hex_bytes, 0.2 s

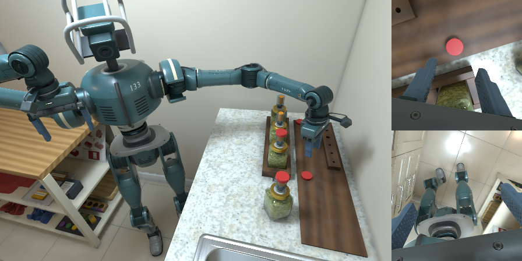R -408 365 520, 0 100 0, -96 0 -29, 110. L 359 605 609, 8 99 -8, -73 0 -68, 52. Base. Camera 761, -7 61 79, 99 11 0

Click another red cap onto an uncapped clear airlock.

8008008008008008000007E87F1A0F7F68067EC87D800800800
